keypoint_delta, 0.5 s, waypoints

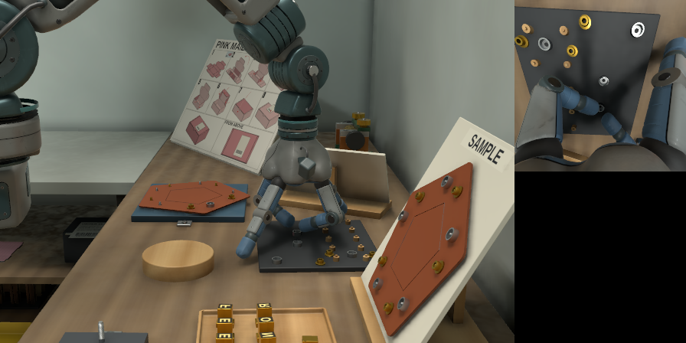R 62 353 937, 1 100 0, -76 1 65, 13, tips 0 -16 127, 124 0 139, 0 16 127, -124 0 138. Base. Camera 358, 0 26 97, 100 0 0

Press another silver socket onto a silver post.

R500508500496499504505499497t500505500i500500500m500495500r500500500 B500500500
